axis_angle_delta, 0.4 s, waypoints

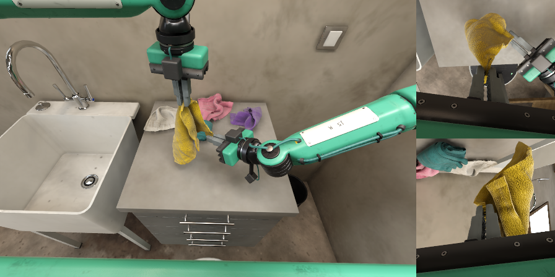R 505 -3 1040, 61 71 -34, -76 65 0, 3. L 484 66 1199, -1 0 -100, -24 -97 0, 6. Base. Camera 134 1 1457, 66 1 -75, 2 -100 0

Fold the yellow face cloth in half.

right position: -2.0 -4.6 1.6; rotation: 0.00 0.00 1.00 16.6; gripper: 0.0
left position: -0.3 -0.6 -0.2; rotation: 0.01 0.01 -1.00 13.9; gripper: 0.4
base: 0.0 0.0 0.0
